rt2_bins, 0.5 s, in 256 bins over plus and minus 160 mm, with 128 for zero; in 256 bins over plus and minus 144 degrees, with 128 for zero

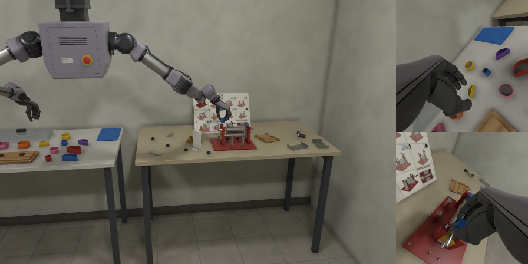R 335 -778 186, 10 2 -99, 11 -99 -1, 19, tips 15 31 124, 22 65 125, 5 64 125, -12 63 122, -31 61 109. L 318 384 231, 1 0 -100, -94 34 -1, 31, tips 15 -24 124, 23 -70 125, 5 -70 125, -13 -70 121, -33 -71 109. Base. Camera -1664 -385 822, 93 -11 -34, -12 -99 0

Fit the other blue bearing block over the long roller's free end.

0 128 128 117 128 128 128 243 129 129 128 128 128 128 128 127 128 128 128 128 128 128 128 128 128 128 128 128 128 173 128 128 128 128 128 128 128 128 128 128 128 128 128 128 128 128 128 128
